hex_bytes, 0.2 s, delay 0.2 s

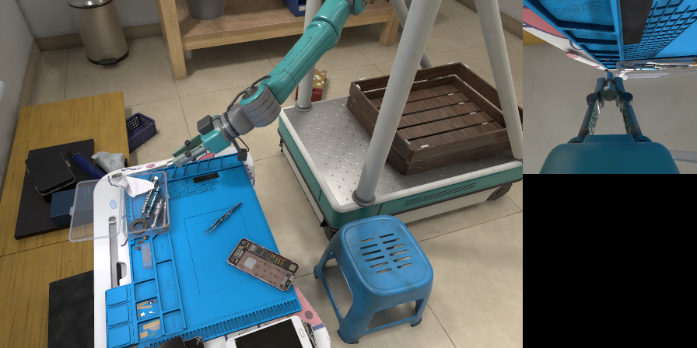R -192 614 639, -83 55 -13, 16 0 -99, 14. Camera 673, 0 72 69, 100 -1 0

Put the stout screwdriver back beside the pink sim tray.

800800800800800800F26
